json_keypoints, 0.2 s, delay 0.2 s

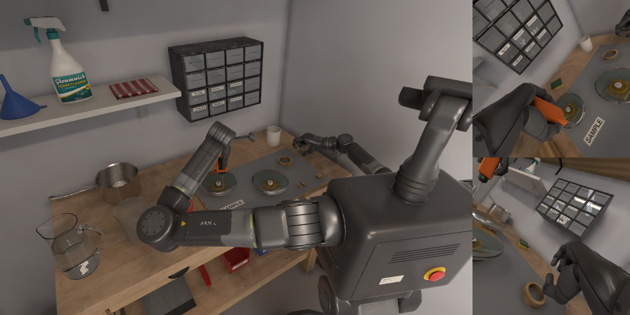R 655 -19 122, 33 59 -74, 37 64 67, 8, tips 18 30 106, 18 63 108, 6 43 74, -10 40 66, -21 39 60. L 439 350 258, 12 0 -99, -99 1 -12, 36, tips 14 -21 124, 21 -72 126, 4 -72 125, -13 -72 121, -28 -87 110. Base. Camera -356 409 836, 81 -11 -58, -14 -99 -1
{"right": {"points": [616.0, -89.8, 210.9, 650.1, -28.4, 112.6, 660.5, -10.6, 131.3], "thumb": [17.7, 30.3, 106.4], "index": [17.7, 62.9, 108.0], "middle": [6.3, 43.4, 74.1], "ring": [-9.6, 40.0, 65.8], "little": [-21.4, 38.9, 59.7]}, "left": {"points": [424.3, 349.6, 376.8, 411.3, 349.8, 254.3, 466.5, 349.4, 261.1], "thumb": [14.4, -21.3, 124.3], "index": [21.1, -71.7, 125.7], "middle": [4.1, -72.1, 125.3], "ring": [-12.7, -72.0, 121.3], "little": [-27.7, -87.1, 109.9]}, "base": [0.0, 0.0, 0.000]}

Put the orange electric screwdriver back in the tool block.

{"right": {"points": [616.2, -90.3, 210.7, 650.4, -29.0, 112.4, 660.9, -11.0, 131.2], "thumb": [17.8, 30.1, 106.5], "index": [17.6, 62.7, 107.9], "middle": [6.3, 43.5, 74.3], "little": [-21.0, 39.0, 59.4]}, "left": {"points": [405.7, 422.3, 374.0, 399.4, 421.1, 252.5, 438.2, 431.8, 257.1], "thumb": [18.3, -65.3, 106.2], "index": [20.4, -47.4, 118.4], "middle": [4.1, -58.6, 121.0], "ring": [-11.9, -63.6, 119.2], "little": [-27.8, -88.1, 109.9]}, "base": [-0.1, -0.1, 0.000]}
